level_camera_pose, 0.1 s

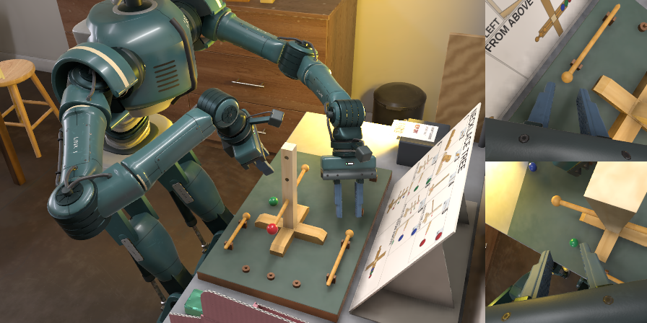R 7 672 934, 39 85 34, 18 29 -94, 37. L 180 774 876, -1 87 -49, -100 -1 1, 30. Base. Camera 853, -4 58 81, 100 6 0
R502668483539585534518529406037 L545693469499587451400499501030 B500500500

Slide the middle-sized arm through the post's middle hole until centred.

R502678488537590523523515404037
